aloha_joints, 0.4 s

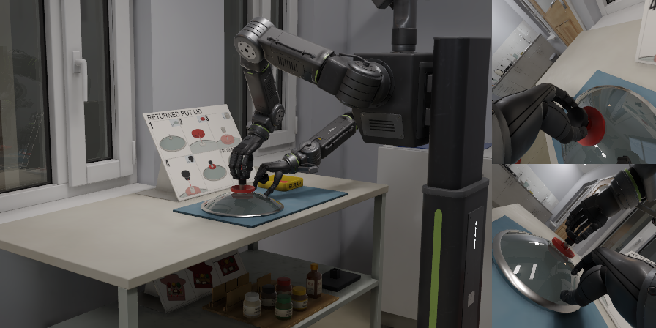R joints 69 33 -110 101 -43 -14 112, 476 49 45, 25 47 -85, 40 75 53, 19, tips 13 17 105, 13 62 105, 5 36 62, -8 34 55, -18 32 50. L joints 115 7 -142 102 96 -75 161, 480 140 108, 0 0 -100, -19 -98 0, 34, tips 13 -17 104, 17 -64 106, 3 -64 105, -10 -58 103, -23 -59 92. Torso joints 675. Base. Camera -732 1701 494, 60 -78 -18, -79 -61 0
[2.000, 0.125, -2.474, 1.778, 1.673, -1.316, 2.807, 0.43, 0.013, -0.017, 0.104, 0.017, -0.064, 0.106, 0.003, -0.064, 0.105, -0.010, -0.058, 0.103, -0.023, -0.059, 0.092, 1.198, 0.582, -1.912, 1.765, -0.743, -0.252, 1.961, 0.24, 0.013, 0.017, 0.105, 0.013, 0.062, 0.105, 0.005, 0.036, 0.062, -0.008, 0.034, 0.055, -0.018, 0.032, 0.050, 0.675, 0.000, 0.000, 0.000]

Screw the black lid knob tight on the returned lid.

[2.036, 0.401, -2.498, 2.133, 0.895, -1.071, 2.314, 0.24, 0.014, -0.036, 0.099, 0.017, -0.053, 0.104, 0.003, -0.058, 0.103, -0.010, -0.058, 0.103, -0.023, -0.059, 0.092, 1.184, 0.580, -1.901, 1.752, -0.755, -0.243, 1.964, 0.25, 0.013, 0.017, 0.105, 0.013, 0.062, 0.105, 0.005, 0.036, 0.062, -0.008, 0.034, 0.055, -0.017, 0.032, 0.050, 0.675, 0.000, 0.000, 0.000]
